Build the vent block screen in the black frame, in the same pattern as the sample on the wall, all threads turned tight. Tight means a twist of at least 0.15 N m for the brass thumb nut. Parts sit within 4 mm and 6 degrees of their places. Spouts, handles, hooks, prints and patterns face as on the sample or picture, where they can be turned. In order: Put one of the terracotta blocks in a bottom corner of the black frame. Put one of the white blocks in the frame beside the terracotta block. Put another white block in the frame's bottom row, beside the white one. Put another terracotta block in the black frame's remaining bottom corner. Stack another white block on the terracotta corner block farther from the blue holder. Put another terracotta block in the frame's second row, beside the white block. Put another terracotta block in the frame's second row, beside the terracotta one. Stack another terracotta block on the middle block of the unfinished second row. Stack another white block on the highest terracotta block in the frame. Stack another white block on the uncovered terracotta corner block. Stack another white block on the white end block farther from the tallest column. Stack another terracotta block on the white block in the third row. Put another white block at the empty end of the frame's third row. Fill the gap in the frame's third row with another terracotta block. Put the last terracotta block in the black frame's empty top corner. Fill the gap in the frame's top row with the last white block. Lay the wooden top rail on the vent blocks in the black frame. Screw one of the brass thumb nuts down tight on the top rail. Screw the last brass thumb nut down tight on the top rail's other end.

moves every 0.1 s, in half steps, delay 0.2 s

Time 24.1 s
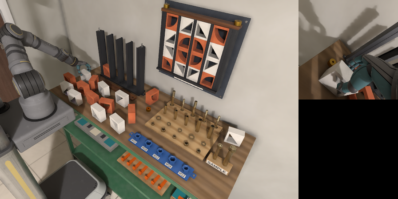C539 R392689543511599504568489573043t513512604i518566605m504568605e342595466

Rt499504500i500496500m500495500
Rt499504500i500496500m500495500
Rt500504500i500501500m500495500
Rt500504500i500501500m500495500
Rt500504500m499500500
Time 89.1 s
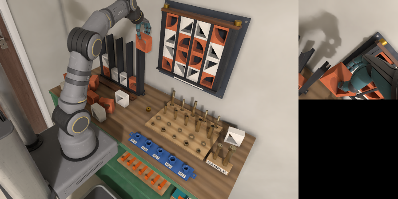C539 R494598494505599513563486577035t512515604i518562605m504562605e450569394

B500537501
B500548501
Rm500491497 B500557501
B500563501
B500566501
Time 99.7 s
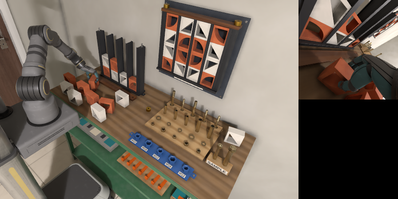C539 R411689522509599493598490482030t513517605i518560606m503559606e376594468

Rt500505499i500496499m500498499
Rt501509498i499494498m500496498
Rt501511498i499492498m500496499
Rm500496499
Rt501510498m500496499
Ri500493498
hold
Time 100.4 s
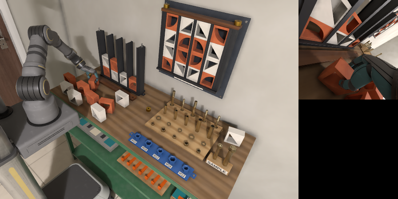C539 R411690522509599493598490482025t513520604i517557605m503556605e376594468

R502496500
hold
hold
hold
R502470498
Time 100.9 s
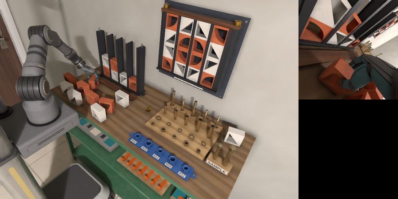C539 R411689522509599493598490482024t513520604i518557605m503555605e376594468

R502442498
R502408498
R504390499500498500500
R506378499500492500500
R510374497498484500500
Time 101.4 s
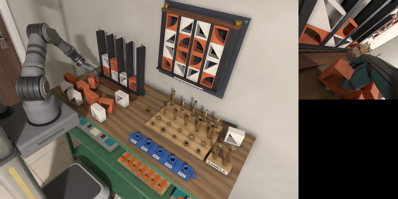C539 R412681522509599493598490482023t513520604i518557605m503555605e377588464

R517364496500474500500
R523358495500466500500
R531352494500458500500
R539354493500454500500
R545360494498450500500
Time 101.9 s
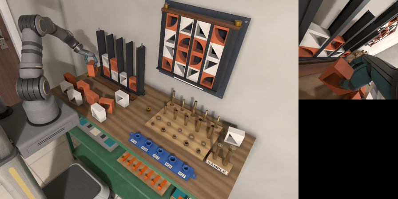C539 R414655522510599495599490497023t513520604i518557605m503555605e379574450

R553366495500450500500
R559374494500448500500
R567380495500448500500
R575386498500448500500t499509498
R585392501500448500500
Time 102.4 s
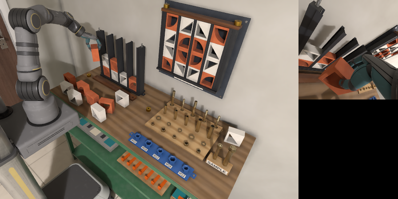C539 R424628521511599498595490530023t513520604i518557605m503555605e383566434

R596398505500448498500
R608404508500448498500
R617418517500452498500
R622432526502458498500
R614454537502468498500t502509499i500493499
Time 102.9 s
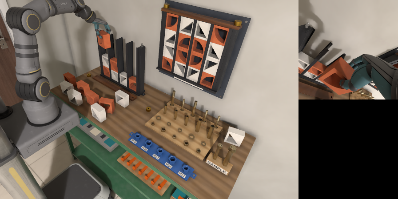C539 R441608522511599502578491561023t511521604i518557605m503555605e388565431

R601474544502478498500
R583492547
R563504545500494500500
R540506531
hold
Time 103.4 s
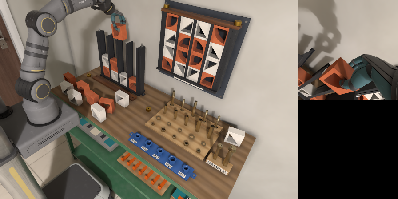C539 R462601530510599504566490574023t512520604i518557605m503555604e399573444

hold
hold
hold
Rt502509498m500499500
hold
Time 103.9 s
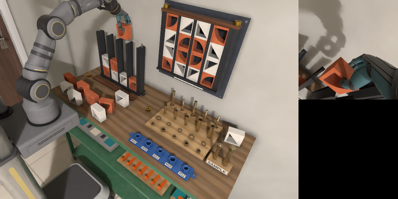C539 R465602533510599504566490575023t512520604i518557605m503555604e402576447

hold
R500498500
hold
hold
R498500498498500502500
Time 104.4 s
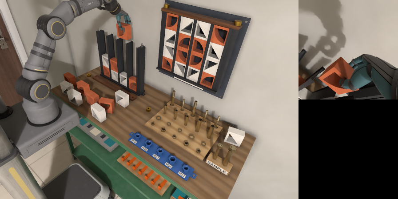C539 R465602533510599504566490575023t513521604i518558605m503555605e402576447

R496502497496502503500
R496512499
R496522501
R498532502
R498532500
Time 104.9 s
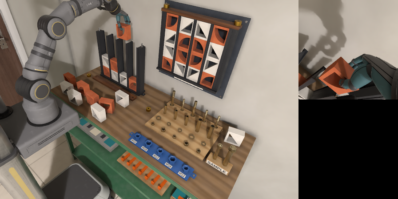C539 R464603533509600502566492574023t513521604i518558605m503555605e402576447

R500524498502500502500
hold
hold
R500498498500500500500
hold
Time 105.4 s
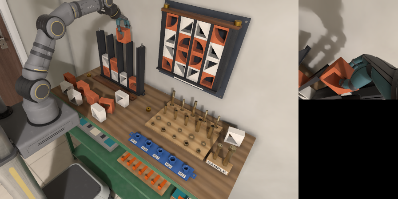C539 R464609533508600503566493574023t513521604i518558605m503555605e401575447

hold
R503526496502500502500
R505556495505500505500
R507592495505500507500
R504614497
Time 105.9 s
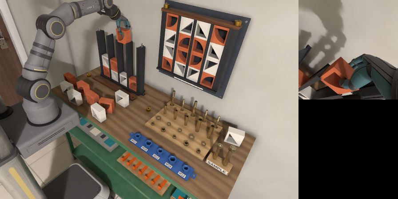C539 R464612533507600503566493574023t513521604i518558605m503555605e401575446

R503630496
R500636498
R500638498
R500638498
R500636498
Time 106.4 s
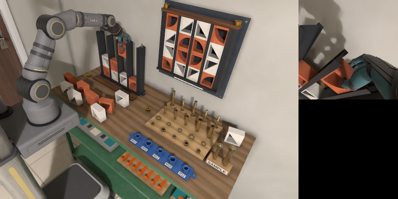C539 R465637533505600505567493574023t513521604i518558605m503555605e402576447

R500628498
R500608498
R500586498
R500560498
R500540498
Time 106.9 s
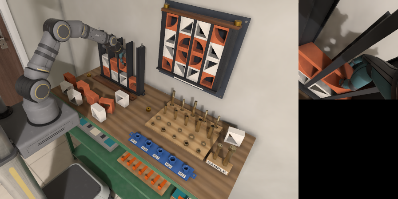C539 R465661533505600505567493574023t513521604i518558605m503555605e404582453

R500522498
hold
hold
hold
Rt500506499i499494499m500499500
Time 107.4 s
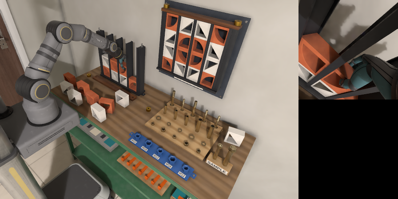C539 R465667533505600505567493574022t513521604i518557605m503555605e405584455

Rt500502500i500498500
R502496498t500499500i500501500m500501500
Rt500499500i500501500m500502500
Rt500498500i500501500m500502500
R500492500t500498500i500502500m500503500
R500476500t500494500i500506500m500508500
R498458498t500487500i500512499m500513500
R495448491t500480499i500516499m500518499
R487450478t500485500m500518499
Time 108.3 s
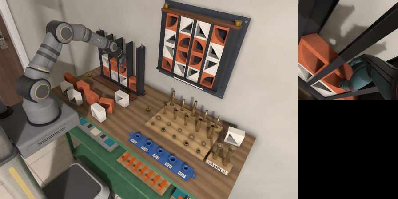C539 R465665533505600505567493574035t513515604i518564606m503563606e405583454

R469466458t500494500i499506500m500508500
R453482439m500501500
R441494426t500502500m500497500
R433502423
R423512429500500500500
